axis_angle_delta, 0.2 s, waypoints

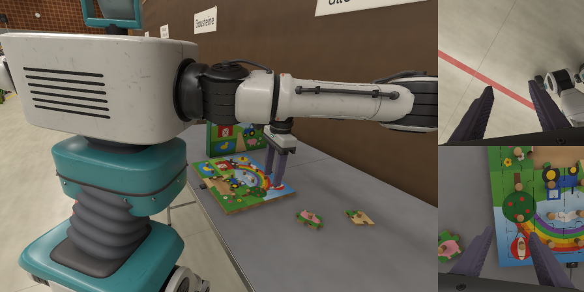R 324 -340 78, 1 1 -100, 85 52 1, 59. L 313 354 128, 0 0 -100, -12 -99 0, 58. Base. Camera -330 -347 458, 88 27 -40, 31 -95 4

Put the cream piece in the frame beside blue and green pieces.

right position: -0.2 -4.7 0.5; rotation: -0.19 0.87 -0.45 0.2; gripper: 5.8
left position: 0.0 0.0 0.0
base: 0.0 0.0 0.0
